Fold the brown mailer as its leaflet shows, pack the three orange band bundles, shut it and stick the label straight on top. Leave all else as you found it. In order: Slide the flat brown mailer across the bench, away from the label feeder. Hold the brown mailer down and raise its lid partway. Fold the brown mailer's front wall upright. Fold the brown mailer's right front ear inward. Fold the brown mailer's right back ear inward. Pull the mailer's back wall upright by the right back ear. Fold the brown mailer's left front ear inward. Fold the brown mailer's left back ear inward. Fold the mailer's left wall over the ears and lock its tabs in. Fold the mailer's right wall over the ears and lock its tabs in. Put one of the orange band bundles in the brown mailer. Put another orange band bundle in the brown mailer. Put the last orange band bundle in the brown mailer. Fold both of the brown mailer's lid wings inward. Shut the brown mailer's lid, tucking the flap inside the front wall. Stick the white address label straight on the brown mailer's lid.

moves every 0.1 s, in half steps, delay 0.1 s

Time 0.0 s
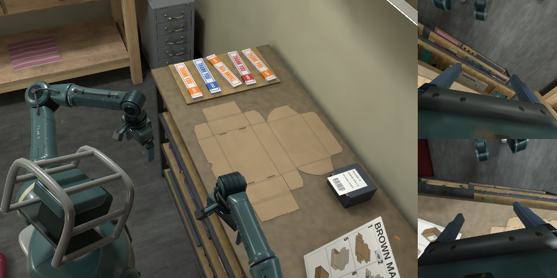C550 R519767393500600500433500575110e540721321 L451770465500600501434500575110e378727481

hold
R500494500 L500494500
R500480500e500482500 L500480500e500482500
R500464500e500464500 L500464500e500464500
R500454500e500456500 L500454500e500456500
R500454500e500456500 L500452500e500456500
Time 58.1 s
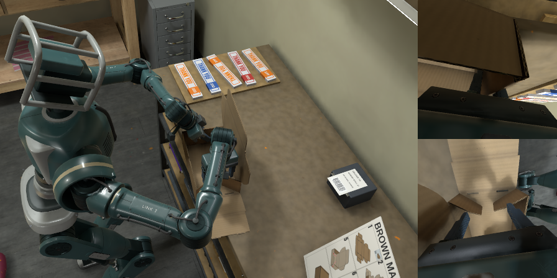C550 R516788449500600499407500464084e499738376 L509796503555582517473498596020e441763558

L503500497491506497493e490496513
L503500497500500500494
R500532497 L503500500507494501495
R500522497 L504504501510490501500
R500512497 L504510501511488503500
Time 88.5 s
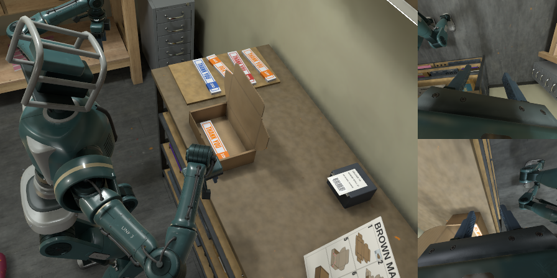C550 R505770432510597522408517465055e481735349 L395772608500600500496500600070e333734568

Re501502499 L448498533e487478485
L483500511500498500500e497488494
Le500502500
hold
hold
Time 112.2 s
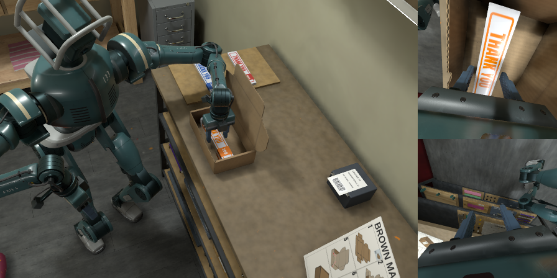C550 R419770406524597500429517568055e333735392 L517796501500600499593500538062e509755576

hold
hold
L499470501
L496440504
L487424518
L476422527501502501495e502454518
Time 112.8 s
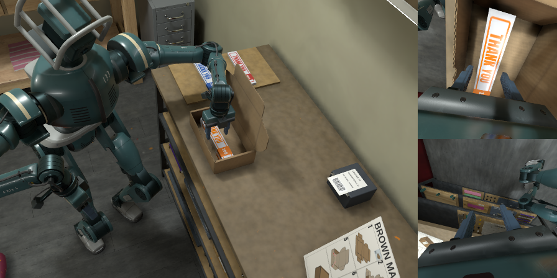C550 R418770406524597500429517568055e333735392 L516789502500600500593500538062e510753575

L463434489497508503500e511454489
L454448441493518504500e522464446
L451456415490526507500e525468429
L451458413487532507500e521470428
L450458414486534506500e515468425
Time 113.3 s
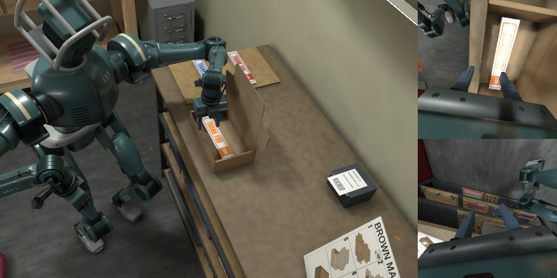C550 R418770406524597500429517568055e333736392 L506772494497600496597504526057e514743568

L450456414486534506500e512472425
L450456414486530506500
L453462420487526504500
L471476449492516500500
L491492483
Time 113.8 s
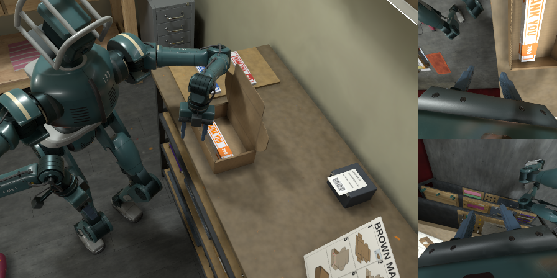C550 R418770406524597500429517568055e333735392 L492761471490598486599510495057e516736546

hold
L501500501
hold
B501498504
B501495512
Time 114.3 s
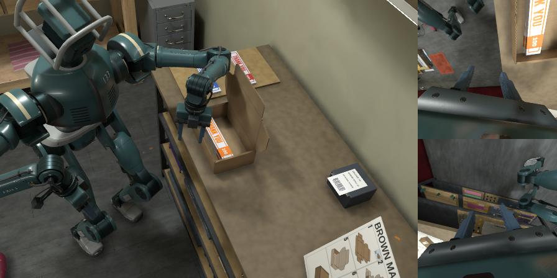C550 R419770406524597500429517568055e333735392 L491760469490598484599509493057e516736544

B502491522
B503488530
B505485538
B506482545
B506479552
